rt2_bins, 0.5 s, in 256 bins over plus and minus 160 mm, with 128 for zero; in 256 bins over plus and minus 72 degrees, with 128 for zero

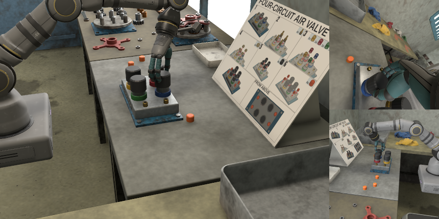R 511 -35 102, 0 0 -100, -72 -69 0, 40, tips 12 12 104, 20 65 105, 5 64 105. Base. Camera 253 -1029 562, 22 84 -49, 96 -27 -2

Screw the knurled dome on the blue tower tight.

0 128 127 128 128 128 170 99 126 117 129 128 136 128 128 136 129 128 128 128
